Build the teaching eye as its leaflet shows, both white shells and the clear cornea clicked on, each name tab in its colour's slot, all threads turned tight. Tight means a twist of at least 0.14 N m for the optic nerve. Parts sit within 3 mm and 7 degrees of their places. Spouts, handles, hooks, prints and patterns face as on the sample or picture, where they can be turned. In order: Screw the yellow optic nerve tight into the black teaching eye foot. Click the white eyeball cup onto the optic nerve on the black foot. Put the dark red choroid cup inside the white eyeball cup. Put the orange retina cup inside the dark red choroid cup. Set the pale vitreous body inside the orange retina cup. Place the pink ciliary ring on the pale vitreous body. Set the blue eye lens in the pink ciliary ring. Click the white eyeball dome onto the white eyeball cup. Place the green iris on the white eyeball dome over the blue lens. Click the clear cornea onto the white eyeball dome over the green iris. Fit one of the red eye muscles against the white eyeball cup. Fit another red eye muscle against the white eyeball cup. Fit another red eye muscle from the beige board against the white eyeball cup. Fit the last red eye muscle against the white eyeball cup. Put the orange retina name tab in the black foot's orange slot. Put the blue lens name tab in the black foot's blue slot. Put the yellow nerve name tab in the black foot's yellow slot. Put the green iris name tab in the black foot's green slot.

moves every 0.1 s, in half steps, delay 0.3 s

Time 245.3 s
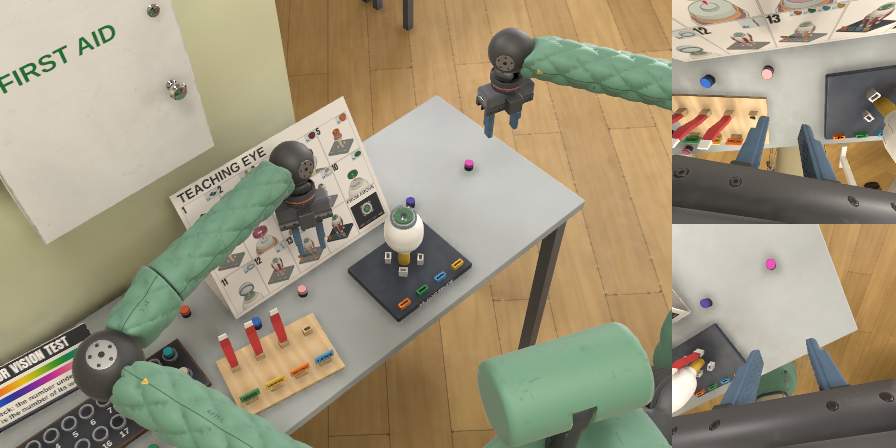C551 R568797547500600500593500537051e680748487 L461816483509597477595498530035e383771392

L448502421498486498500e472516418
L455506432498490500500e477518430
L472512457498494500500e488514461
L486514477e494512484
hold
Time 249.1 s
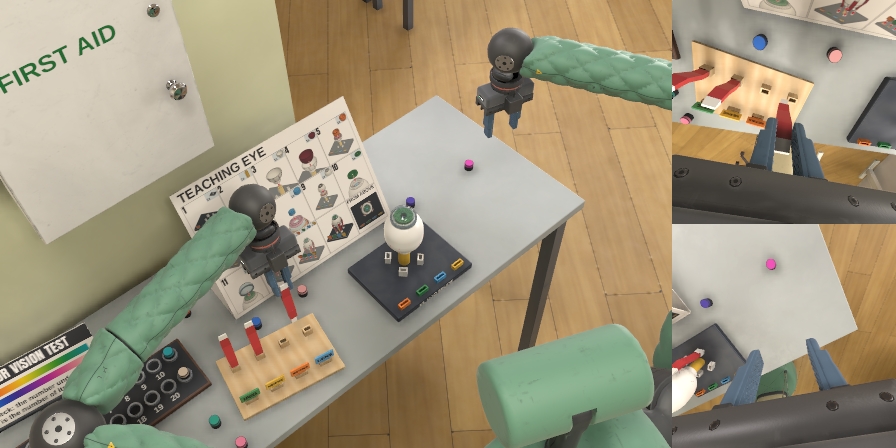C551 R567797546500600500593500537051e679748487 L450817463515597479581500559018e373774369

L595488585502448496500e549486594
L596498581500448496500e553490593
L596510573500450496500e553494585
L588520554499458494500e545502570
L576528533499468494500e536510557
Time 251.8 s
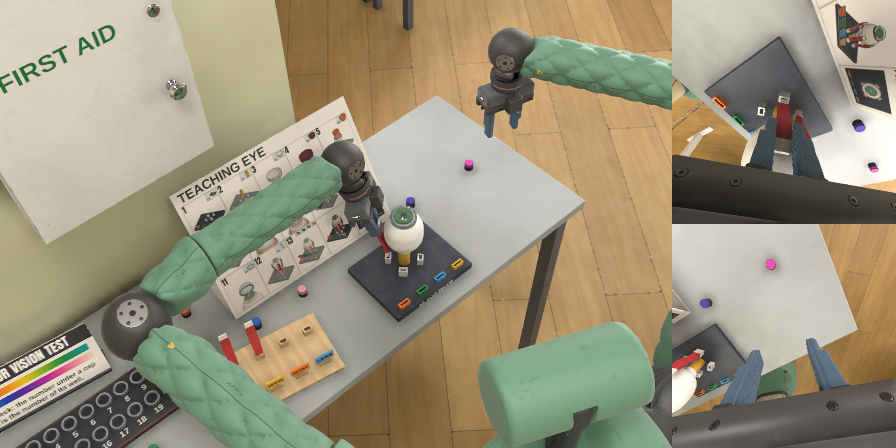C551 R568797547500600500593500537051e679748487 L497823501526596498512499599018e395765410

L502508498500500504500
hold
hold
L498498496
hold
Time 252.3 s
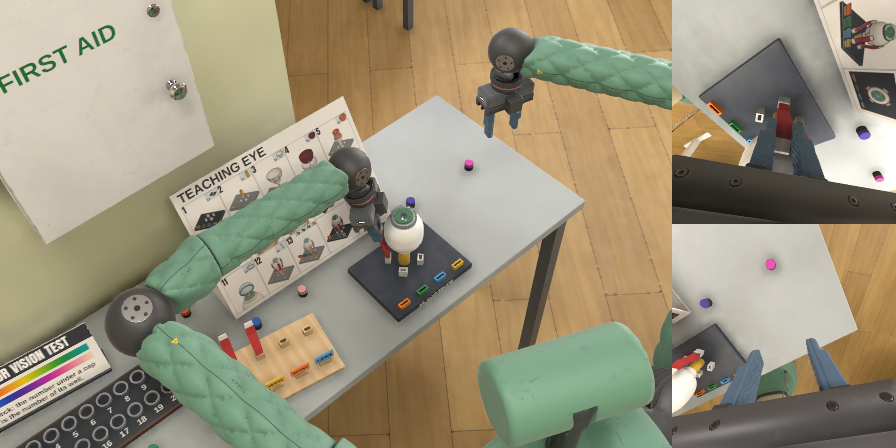C551 R568797547500600500593500537051e679748487 L498827501522597498512499599018e397765412

hold
L500498498500500500511
hold
hold
hold
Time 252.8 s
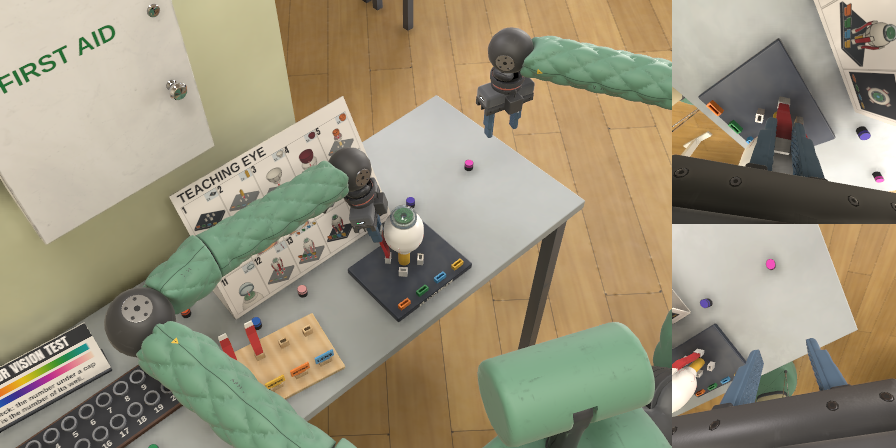C551 R568797547500600500593500537051e679748487 L498827501523597498512499599018e397765412

L498496496
L488492497
L473488495
L448482485500506500500
L429478471500514500506e470508461
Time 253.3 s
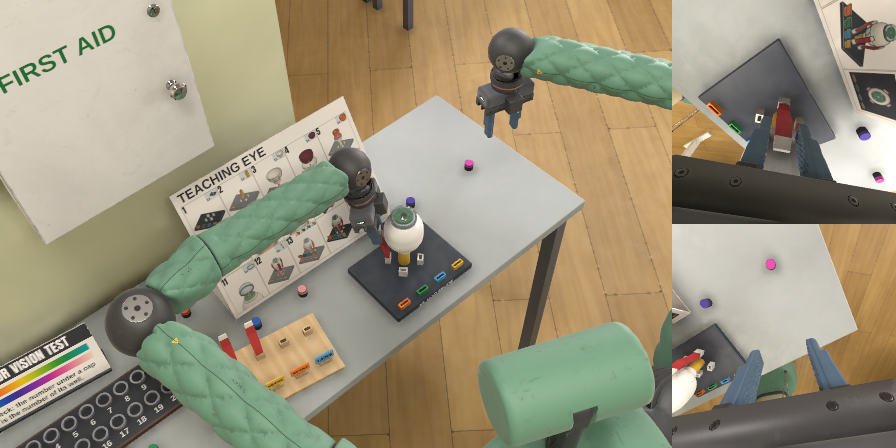C551 R568797547500600500593500537051e679748487 L497827501523597498512500599029e397765412

L417476456500524502500e463508447
L416478446500532502500e462512445
L418482440498536500500e460518440
L423486435498536500500e464518441
L423488433498536500500e466518439
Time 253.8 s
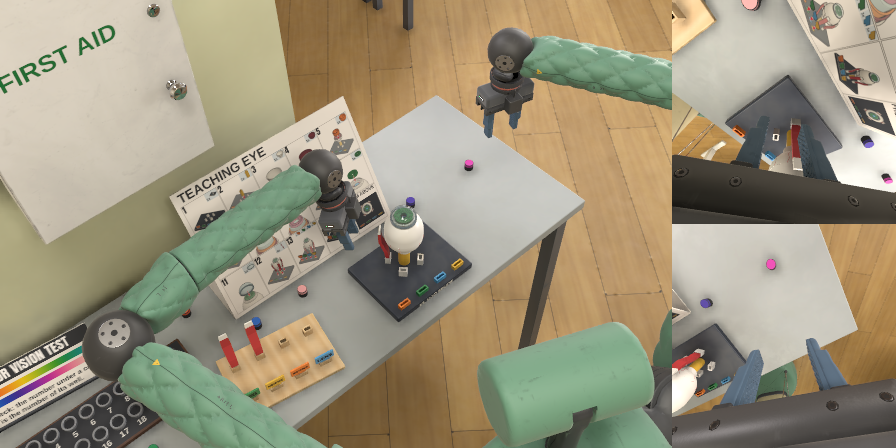C551 R568797546500600500593500537051e679748487 L481823494521598495525500597035e389765401

L425486431498536500500e468518439
L427486431498534500500e470520439
L425488429498536498500e471518434
L427488431498536498500e476518438
L427486431498536498500e478516436
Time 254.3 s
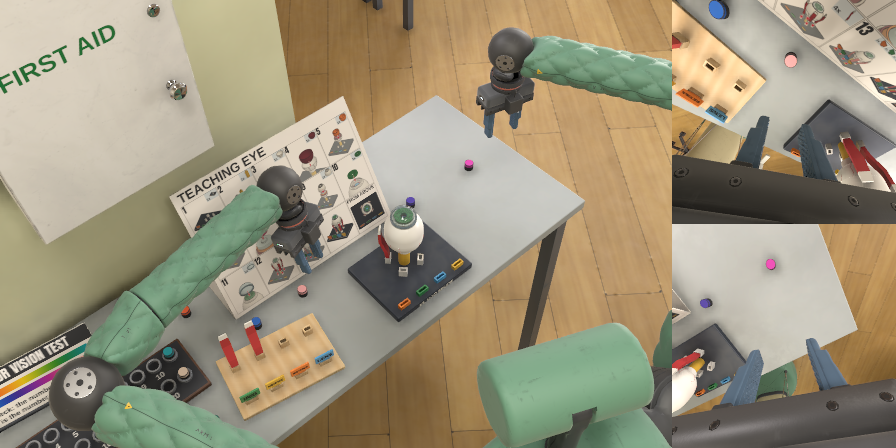C551 R568797547500600500593500537051e680748487 L460819477519597487555500583035e379769382

L427486431496534496500e480520438
L427488433496534496500e482520437
L429494437498530496500e484520437
L440500444498524498500e489516449
L460508460498516498500
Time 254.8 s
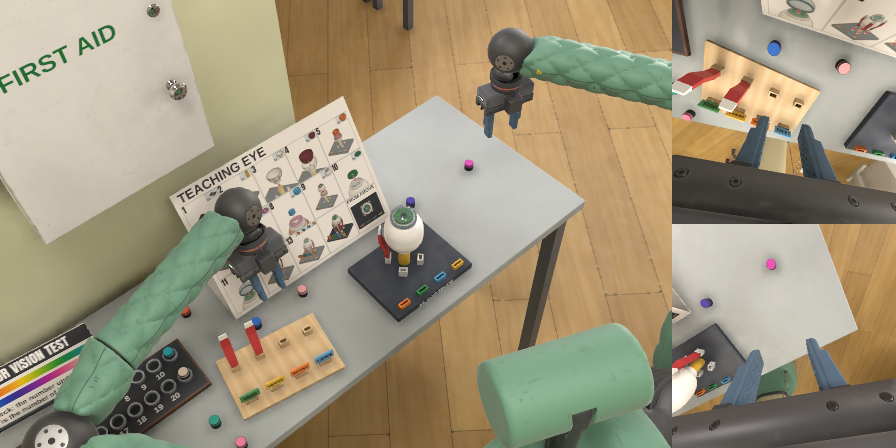C551 R568797546500600500593500537051e679748487 L441816458516597479579500561035e372773361

L480512478
L493508491
hold
hold
L502496500
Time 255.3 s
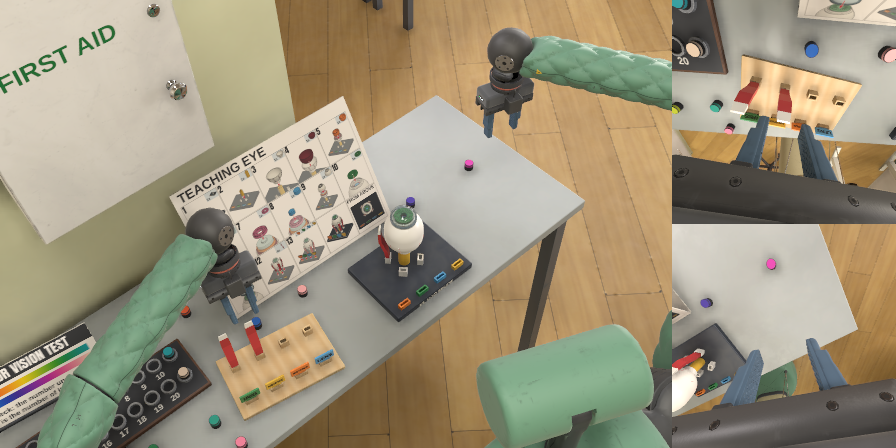C551 R567797546500600500593500537051e679748487 L429818447515596476588499548035e369777346

hold
hold
L504496500
hold
L504498500
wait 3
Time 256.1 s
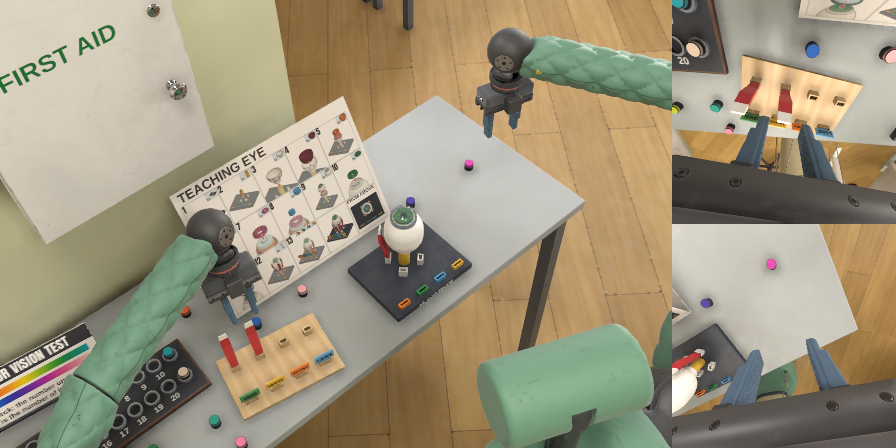C551 R567797546500600500593500537051e679748487 L429818447514596476588499548035e368777346

L500508498500500502500
L500522498
L500538498502500502500
L502544498502500502500
L502534498502500502500
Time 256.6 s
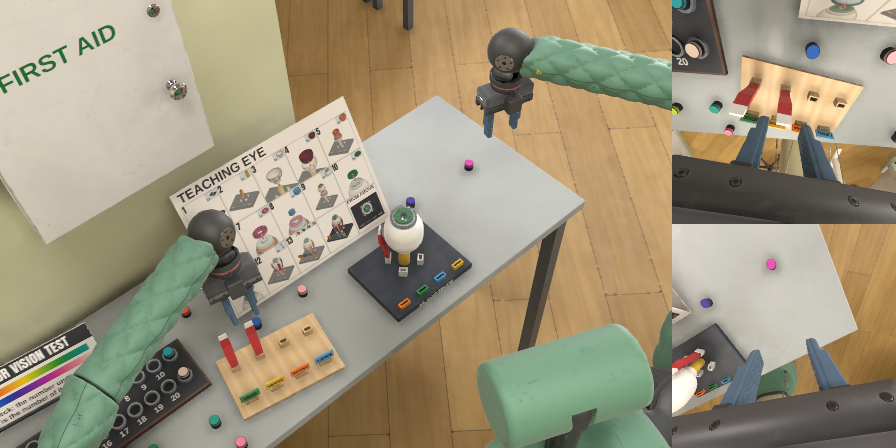C551 R567797546500600500593500537051e679748487 L429820447514596476588500548035e368778346

L502520500502500502478
L502506500
L502500498500500500500
hold
L500496498
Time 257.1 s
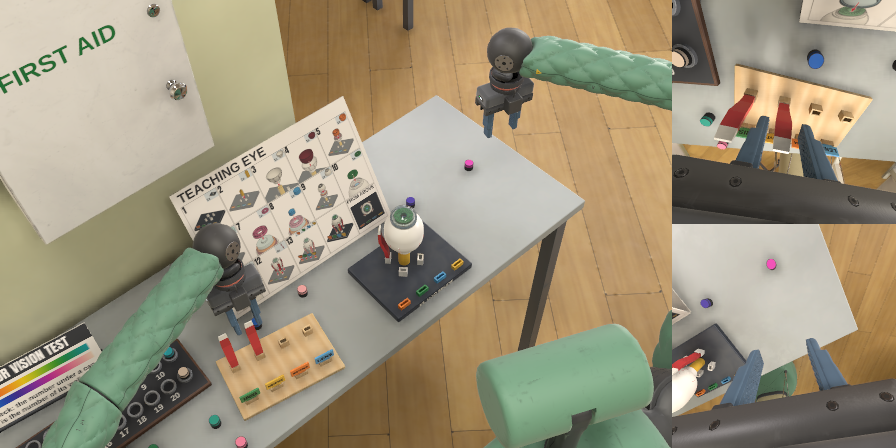C551 R567797546500600500593500537051e679748487 L429829448512597477588500548031e368781346

L502486498
L502474498500500500493e503488514
L504452500e503482514
L512438503500496502500e506476522
L540440516501478506504e508472537
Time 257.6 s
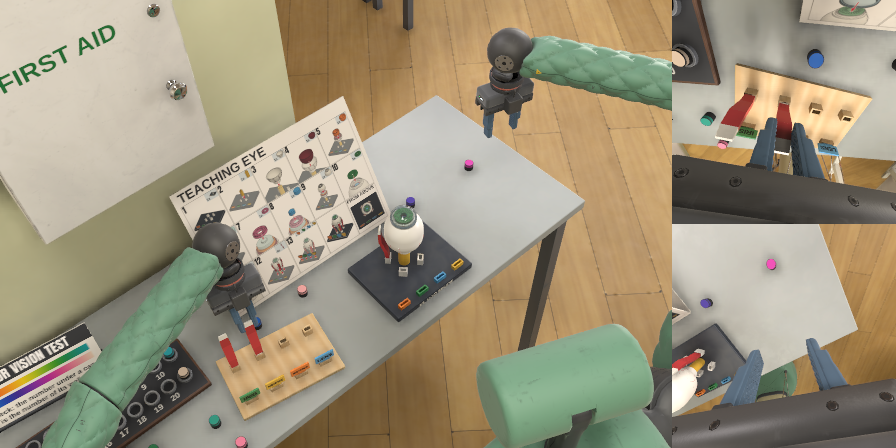C551 R567797546500600500593500537051e679748487 L429828447513597477588500548018e368781346

L569452527503458510500e514466557
L588470536505436514500e516466565
L594486539508418515500e519468566
L594496541510410515500e521466566
L594500539511408511500e525466568
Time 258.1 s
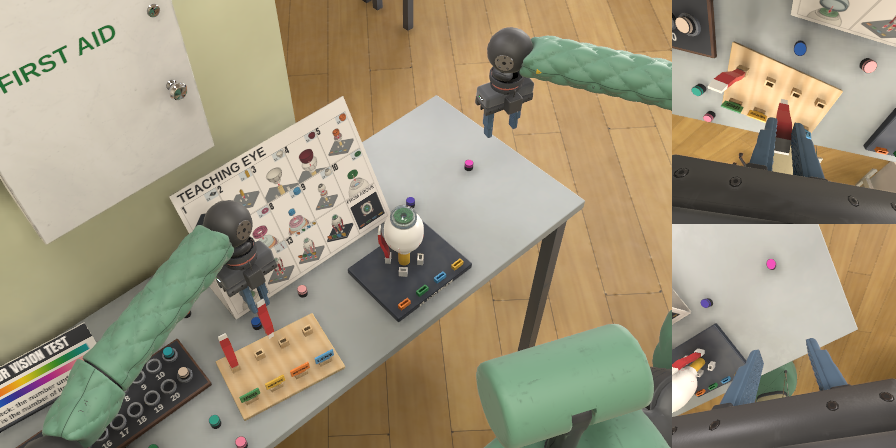C551 R567797546500600500593500537051e679748487 L439815452512598481575504566018e370774352

L594502539511408507500e527468570
L590500537511412505500e529468571
L586500538512414501500e533468569
L588500538512412499500e537466573
L588502538512412495500e541466574
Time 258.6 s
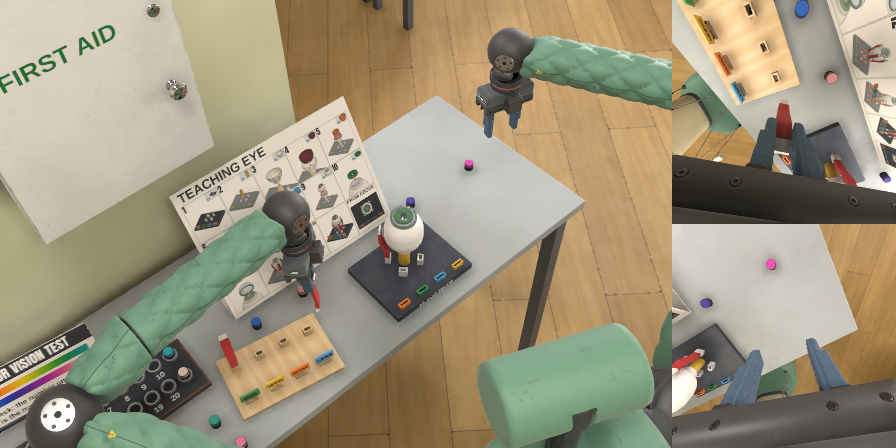C551 R567797546500600500593500537051e679748487 L464815463509600498501501600018e375764368

L590500537513412493500e546466576
L588500538513412489500e547468574
L590500537515412486500e552468575
L586504536515420485500e556472575
L584508534513428485500e556480575
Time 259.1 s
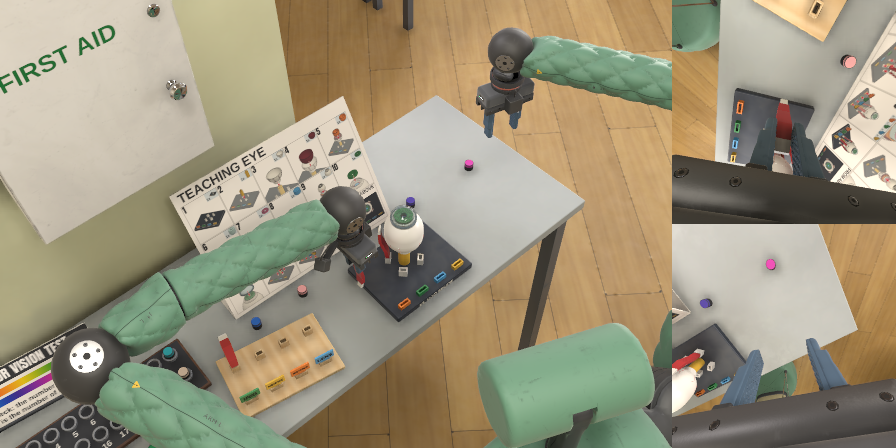C551 R568797547500600500593500537051e679748487 L488816475505599516428493569018e385753386

L563512526509450487500e544492562
L538518514505474491500
L515514505502490496500
hold
hold
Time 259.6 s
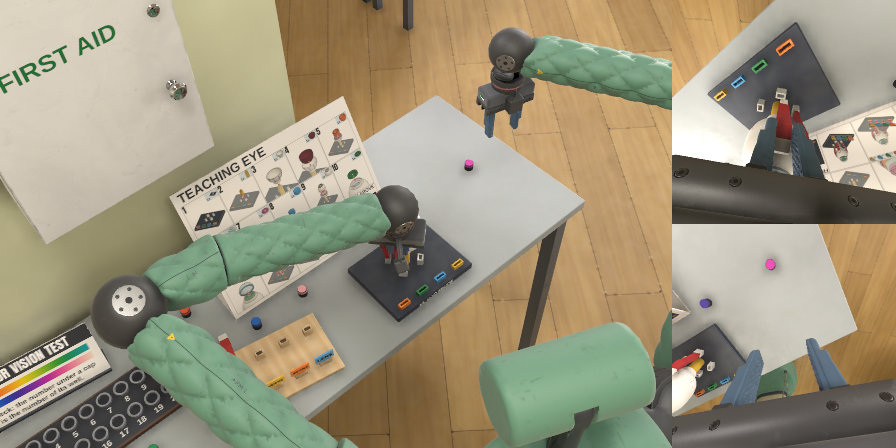C551 R568797547500600500593500537051e679748487 L509819484503596528401499515018e399745404

L500496496502500500500
hold
hold
L500502498498500500500
L500508500494500503500
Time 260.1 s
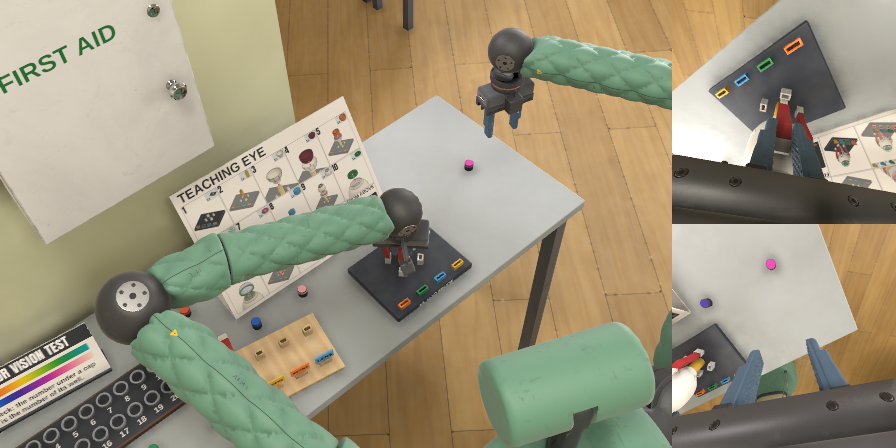C551 R568797546500600500593500537051e679748487 L510820484504596529401500512018e400745406

L500510502494500503500
L500510502496500500500
L498514500496500500500
L498518500496500500500
L500520502496500500500
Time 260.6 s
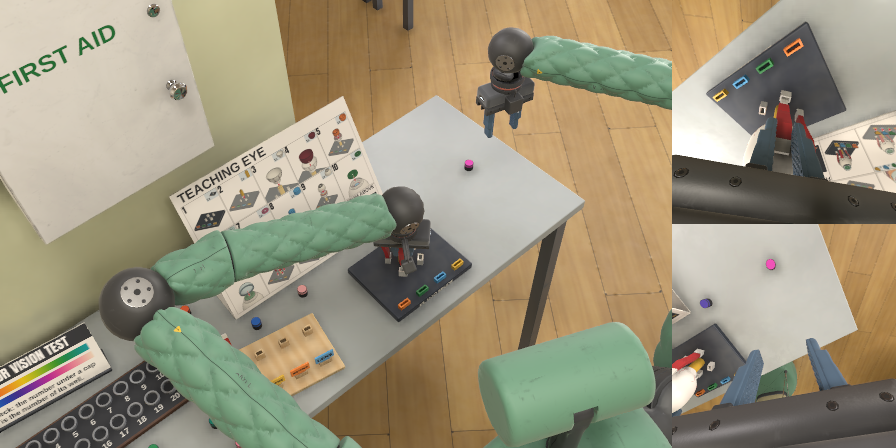C551 R568797547500600500593500537051e679748487 L510822485502596526401499512018e402746408

L500516502496500500500
L500508500
L500502498
hold
hold
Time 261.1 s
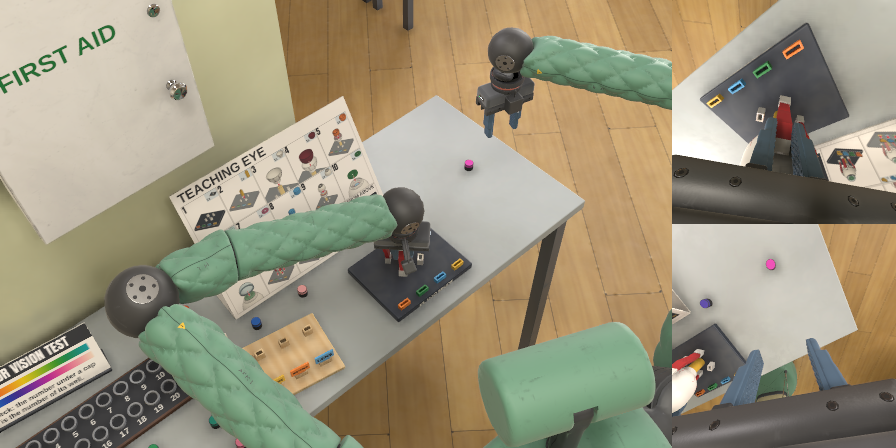C551 R568798547500600500593500537051e679748487 L510827486502597522401499512018e402748411

L500500498500500500511
hold
hold
hold
hold
